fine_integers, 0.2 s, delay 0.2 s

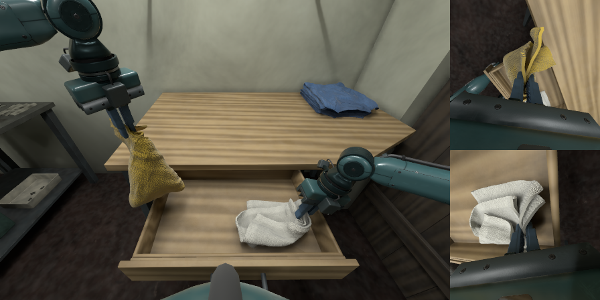R 388 -222 732, -1 29 -96, 0 -96 -29, 7. L 448 224 978, 8 1 -100, 77 -63 5, 8. Base. Head 0 38. Camera 116 0 1181, 79 0 -62, 0 -100 0
38808,-22209,73197,-28453,-35,82,704,44847,22394,97789,28154,13327,1182,757,0,0,0,16,6633

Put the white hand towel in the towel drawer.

38788,-22339,71026,-28452,-293,5,454,44843,22389,97809,28175,13288,1178,539,-2,-1,0,16,6624
